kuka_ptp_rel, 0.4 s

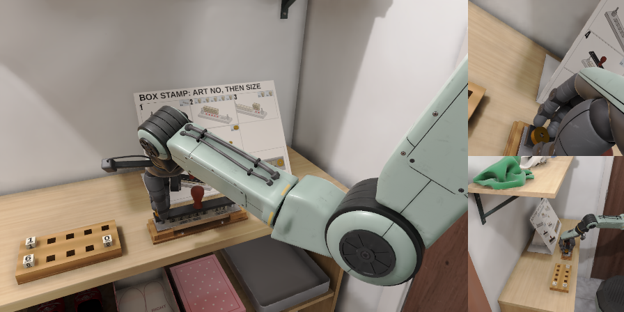R joints -52 12 90 -24 -75 43, 480 408 67, -1 0 -100, 99 17 -1, 17, tips 16 36 149, 32 73 150, 7 72 149, -13 52 68. Torso joints 736. Camera -139 291 508, 89 -6 -45, -6 -100 3

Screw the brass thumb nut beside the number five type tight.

PTP_REL {A1 4.10, A2 -1.57, A3 2.29, A4 10.86, A5 5.84, A6 -20.31}
GRIP(24.1)
SET_thumb({thumb_x 0.8, thumb_y -5.7, thumb_z 0.3})
SET_index({index_x -0.1, index_y 6.1, index_z -0.2})
SET_middle({middle_x 0.0, middle_y 4.9, middle_z 0.2})
SET_ring({ring_x 0.0, ring_y -0.3, ring_z 1.6})
